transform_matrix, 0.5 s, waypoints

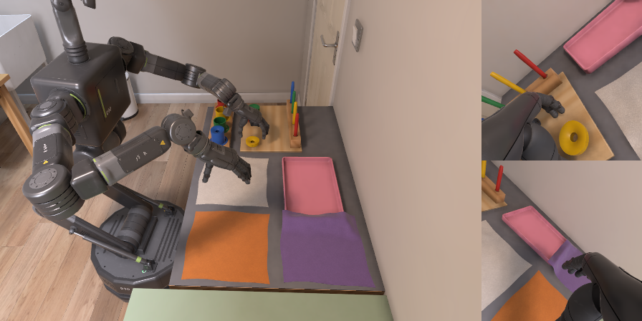R 531 -262 211, 0 0 -100, 97 26 0, 96, tips 15 -12 123, 21 106 124, 4 106 125, -13 107 122, -28 104 102. L 558 142 54, -1 0 -100, -100 -9 1, 78, tips 15 0 125, 24 -93 126, 7 -93 125, -10 -40 66, -21 -39 60. Base. Camera 696 -934 891, -13 73 -67, 99 14 -4
right matrix: -0.258 0.966 -0.001 0.531 0.966 0.258 0.002 -0.262 0.002 0.000 -1.000 0.211; gripper: 0.096; thumb: 0.015 -0.012 0.123; index: 0.021 0.106 0.124; middle: 0.004 0.106 0.125; ring: -0.013 0.107 0.122; little: -0.028 0.104 0.102
left matrix: 0.085 -0.996 -0.007 0.558 -0.996 -0.085 0.003 0.142 -0.003 0.007 -1.000 0.054; gripper: 0.078; thumb: 0.015 0.000 0.125; index: 0.024 -0.093 0.126; middle: 0.007 -0.093 0.125; ring: -0.010 -0.040 0.066; little: -0.021 -0.039 0.060
base: 0.000 0.000 0.000

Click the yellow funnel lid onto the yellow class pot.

right matrix: -0.258 0.966 -0.001 0.531 0.966 0.258 0.001 -0.263 0.001 0.000 -1.000 0.211
left matrix: 0.085 -0.996 -0.005 0.558 -0.996 -0.085 0.002 0.142 -0.003 0.005 -1.000 0.039; gripper: 0.073; thumb: 0.015 -0.005 0.125; index: 0.024 -0.091 0.126; middle: 0.007 -0.091 0.125; ring: -0.010 -0.040 0.065; little: -0.021 -0.039 0.059
